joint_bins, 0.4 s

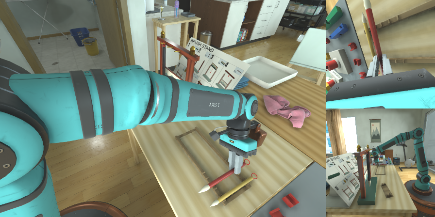R joints 21 11 105 -26 79 14, 609 -313 51, -37 -33 -87, 36 82 -45, 12. Camera 250 -283 571, 58 47 -67, 62 -78 -1

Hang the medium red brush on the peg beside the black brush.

112 109 124 128 128 148 1
